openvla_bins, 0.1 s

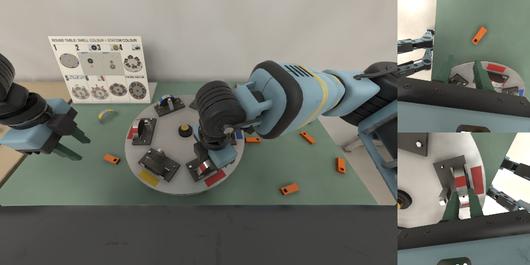R 35 84 389, 1 59 81, 50 70 -51, 19. L -314 41 348, -1 58 81, -4 -81 58, 40. Base. Head 0 54. Camera 1314, 0 -59 -81

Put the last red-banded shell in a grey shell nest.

128 129 129 128 128 128 38 128 128 128 128 128 128 93 128 128 128 128 128
